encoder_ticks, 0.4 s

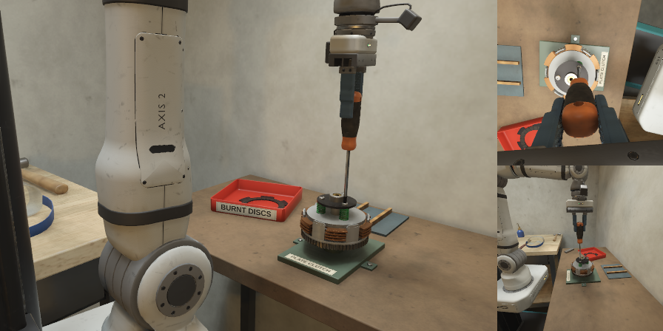R joints -2 -4 101 -1 84 72, 439 8 288, 0 -2 -100, -94 -34 1, 31. Torso joints 392. Camera -158 -445 384, 61 75 -26, 78 -63 2
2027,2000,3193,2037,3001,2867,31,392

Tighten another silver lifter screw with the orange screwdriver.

2028,2010,3188,2043,3003,3528,0,392
